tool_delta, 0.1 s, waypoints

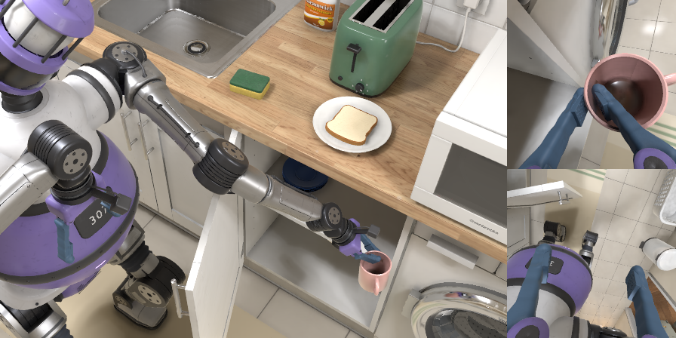R -278 842 579, 0 100 0, -56 0 -83, 100. L 320 1316 833, 69 72 -6, -9 0 -100, 4. Camera 1985, 0 76 65, 100 0 0

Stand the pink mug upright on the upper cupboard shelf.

R500499500 L467462515513500486496
